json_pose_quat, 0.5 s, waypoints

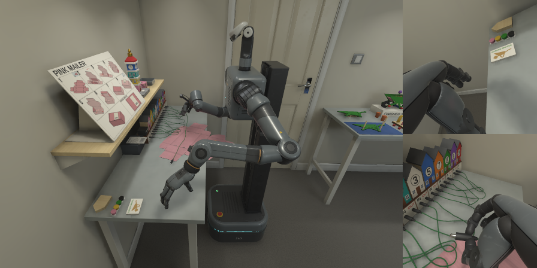R 420 -208 142, 46 4 -88, -1 -100 -6, 0, tips 17 33 108, 25 54 109, 6 45 64, -14 43 56. L 388 523 119, 0 0 -100, -88 -47 0, 96, tips 17 13 122, 29 -106 123, 6 -107 125, -18 -107 121. Base. Camera 294 1088 743, -1 -86 -51, -100 1 0
{"right": {"position": [0.420, -0.208, 0.142], "rotation": [0.026, -0.971, 0.013, -0.238], "gripper": 0.000, "thumb": [0.017, 0.033, 0.108], "index": [0.025, 0.054, 0.109], "middle": [0.006, 0.045, 0.064], "ring": [-0.014, 0.043, 0.056]}, "left": {"position": [0.388, 0.523, 0.119], "rotation": [0.000, -0.856, 0.517, 0.002], "gripper": 0.096, "thumb": [0.017, 0.013, 0.122], "index": [0.029, -0.106, 0.123], "middle": [0.006, -0.107, 0.125], "ring": [-0.018, -0.107, 0.121]}, "base": [0.000, 0.000, 0.000]}

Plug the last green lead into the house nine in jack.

{"right": {"position": [0.420, -0.206, 0.142], "thumb": [0.019, 0.039, 0.105], "index": [0.025, 0.049, 0.106]}, "left": {"position": [0.386, 0.525, 0.119], "rotation": [0.001, -0.856, 0.517, 0.002]}, "base": [0.000, 0.000, -0.017]}
